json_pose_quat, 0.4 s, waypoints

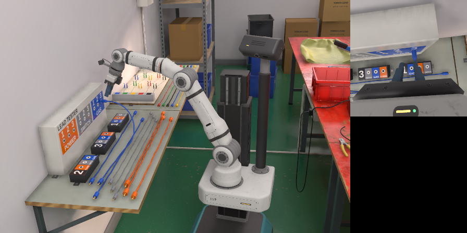R -24 -651 204, 6 -41 -91, -99 -12 -1, 25. Base. Camera 1663 315 897, -86 -30 -41, -31 95 -5
{"arm": {"position": [-0.024, -0.651, 0.204], "rotation": [0.137, 0.729, -0.651, 0.162], "gripper": 0.025}, "base": [0.000, 0.000, 0.000]}

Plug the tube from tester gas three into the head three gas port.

{"arm": {"position": [0.106, -0.594, 0.207], "rotation": [0.018, 0.611, -0.782, 0.121]}}
